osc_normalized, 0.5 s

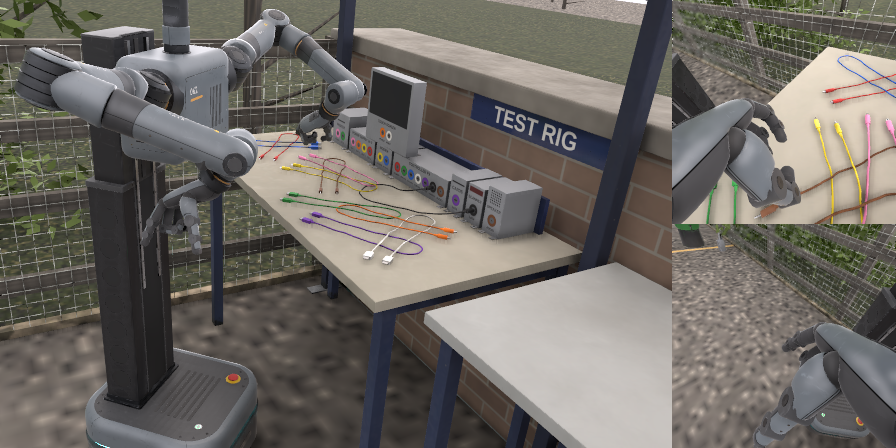R 280 -437 1021, 4 -46 -89, -97 19 -14, 71, tips 17 -13 122, 29 105 124, 6 44 75, -13 40 67. L 279 440 989, 5 47 -88, 97 19 15, 19, tips 17 -22 108, 26 -70 109, 6 -44 75, -13 -40 67. Base. Camera 854 -1386 1568, -24 88 -41, 96 29 7

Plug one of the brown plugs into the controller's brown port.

[0.000, 0.000, 0.000, 0.000, 0.000, 0.000, -0.48, 0.000, 0.000, 0.000, 0.000, 0.000, 0.000, 0.000, 0.000, 0.000, 0.000, 0.000, 0.000, 0.000, 0.000, 0.000, 0.000, 0.000, 0.000, 0.61, 0.000, 0.000, 0.000, 0.000, 0.000, 0.000, 0.000, 0.000, 0.000, 0.000, 0.000, 0.000, 0.024, 0.001, 0.095]
